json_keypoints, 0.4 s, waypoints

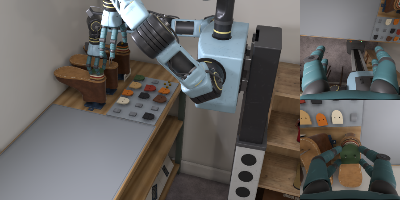R 608 -191 195, 0 0 -100, 9 100 0, 36, tips 19 -26 131, 19 27 131, -19 30 131, -19 -29 131. L 404 139 484, 0 0 -100, 0 -100 0, 112, tips 19 66 131, 19 -66 131, -19 -66 131, -19 66 131. Base. Camera -43 1357 1088, 21 -82 -54, -97 -26 2
{"right": {"points": [607.4, -190.7, 314.8, 605.2, -218.8, 194.8, 610.0, -162.8, 194.8], "thumb": [19.0, -25.5, 130.8], "index": [18.6, 26.9, 131.2], "middle": [-18.6, 30.5, 131.3], "ring": [-18.6, -29.2, 131.1]}, "left": {"points": [403.9, 139.3, 604.1, 403.7, 73.5, 484.1, 403.7, 205.2, 484.2], "thumb": [18.6, 66.1, 131.0], "index": [18.6, -66.1, 131.0], "middle": [-18.6, -66.1, 131.0], "ring": [-18.6, 66.1, 131.0]}, "base": [0.0, 0.0, 0.000]}

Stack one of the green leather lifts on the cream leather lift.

{"right": {"points": [607.2, -190.9, 306.8, 605.8, -214.3, 186.8, 609.4, -167.3, 186.8], "thumb": [19.0, -23.0, 130.3], "index": [18.6, 23.9, 130.2], "middle": [-18.6, 27.0, 130.3], "ring": [-18.6, -25.2, 130.1]}, "left": {"points": [403.7, 138.3, 604.3, 403.5, 72.7, 484.2, 403.5, 204.4, 484.4]}, "base": [0.2, -0.7, 0.000]}
